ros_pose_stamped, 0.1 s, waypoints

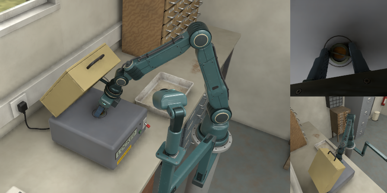R 438 219 155, 43 7 -90, 17 -99 0, 38. Camera -130 997 999, 33 -71 -62, -88 -47 6
pose: {position: {x: 0.4382, y: 0.2192, z: 0.1552}, orientation: {x: -0.971, y: -0.083, z: -0.224, w: 0.019}}
gripper: {position: 0.0383}

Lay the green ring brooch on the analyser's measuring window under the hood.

pose: {position: {x: 0.4383, y: 0.2190, z: 0.1546}, orientation: {x: -0.971, y: -0.084, z: -0.225, w: 0.019}}
gripper: {position: 0.0523}
